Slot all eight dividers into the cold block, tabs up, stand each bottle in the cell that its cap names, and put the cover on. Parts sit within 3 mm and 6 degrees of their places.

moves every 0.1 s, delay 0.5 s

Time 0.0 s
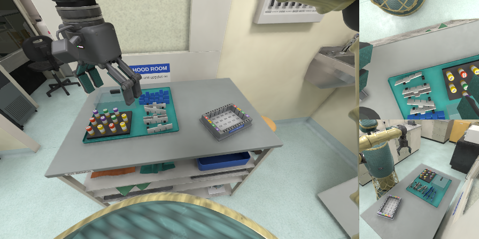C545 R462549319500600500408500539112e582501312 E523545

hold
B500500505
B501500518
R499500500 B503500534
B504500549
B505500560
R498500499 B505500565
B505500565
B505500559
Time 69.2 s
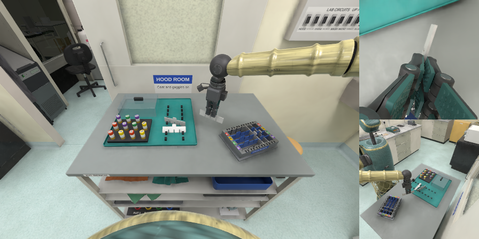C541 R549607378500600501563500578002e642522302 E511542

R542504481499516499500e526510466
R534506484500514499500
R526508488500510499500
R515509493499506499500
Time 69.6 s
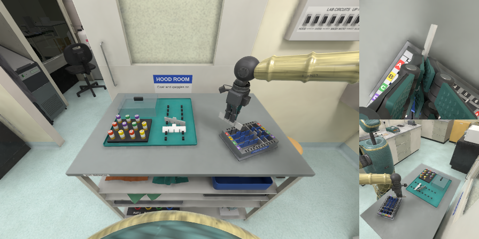C541 R570607368500600501582500557002e657522285 E511542

R507508498
R502504500500501500500
hold
hold
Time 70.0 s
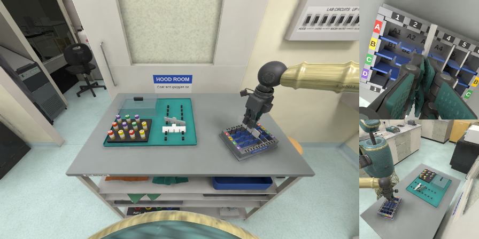C541 R587609361500600501593500537002e666527272 E511542

R499500500
hold
R498500500
hold
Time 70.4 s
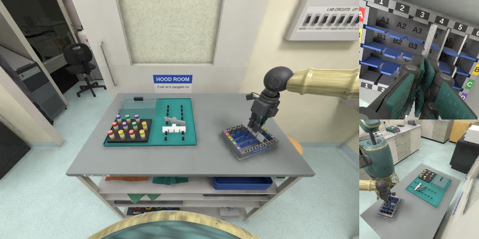C541 R591612359500600500594500533002e668528271 E511542

hold
hold
R499506501
R499513502500500499500
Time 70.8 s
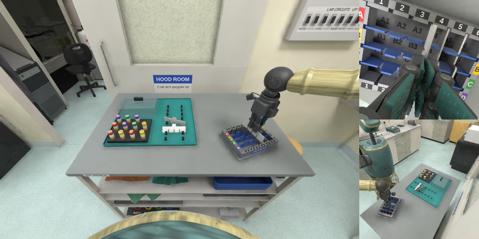C541 R590612359500600500594500533002e667528271 E511542

R499517501
R500519500
R500519500
R499517500
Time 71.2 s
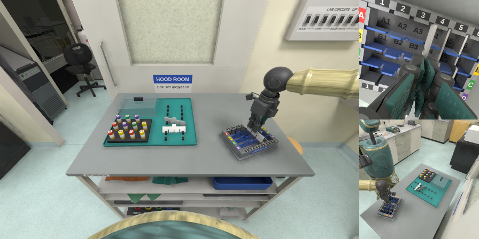C541 R590613360500600500594500533002e667528272 E511542

R499515500
R499511500
hold
R500501500
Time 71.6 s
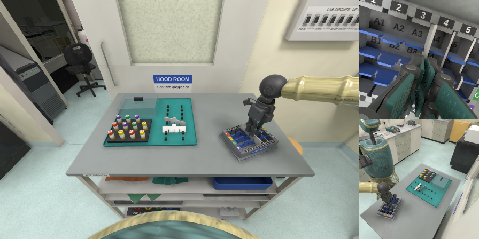C541 R590621360501600500594499533002e667530274 E511542

hold
hold
R500501500500500500518
hold
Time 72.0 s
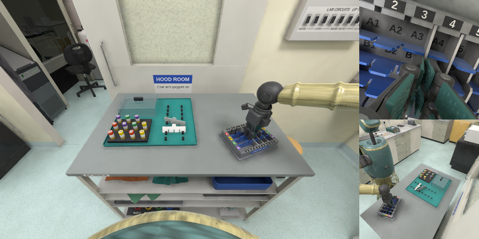C541 R590626360501600500594499533002e667532276 E511542

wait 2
R499499499
hold
R499495500
R500488500
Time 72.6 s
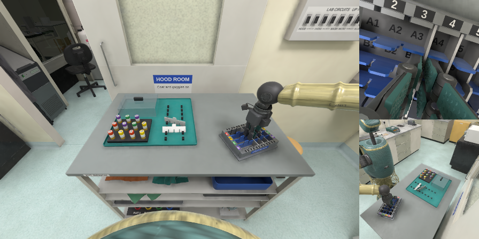C541 R590626360501600500594499533025e667532275 E511542

R495480502500499500500
R486474504500496500500e494492505
R473476509500493500500
R461484513500490500500
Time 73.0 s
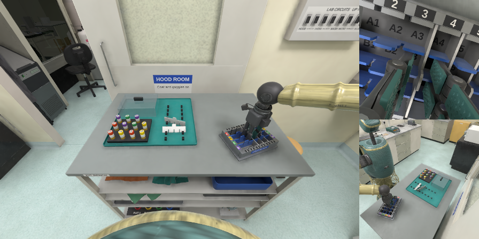C541 R590626360501600500594499533024e667532275 E511542

R454491516500487500500
R451496516500487500500
R451497516500487500500
R452498516500487500500
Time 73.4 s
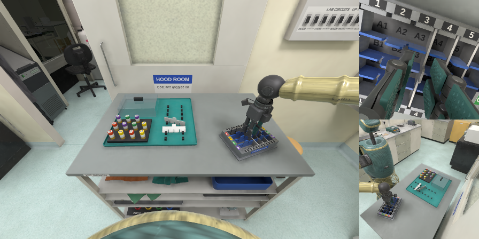C541 R586616361501600500593499537024e664528278 E511542

R452499516500487501500
R451500517500487501500e467501534
R451500517500487501500e466503533
R451500516500486500500e465502532
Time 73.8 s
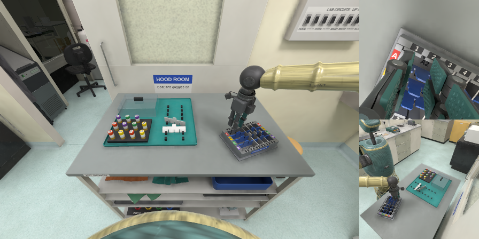C541 R566613368501600500584499554024e650522294 E511542

R452499516501486500500
R452499516501487501500
R452501516500487501500
R452501516500487500500
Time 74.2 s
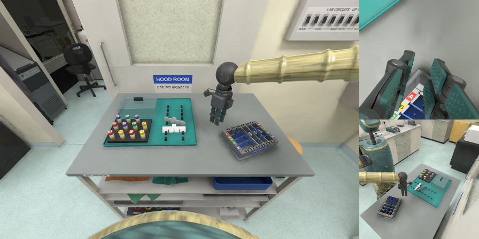C541 R545612375501600500572500570024e635522309 E511542

R454503516500488500500
R457504514501489501500
R464506512501490501500
R472509510501492501500
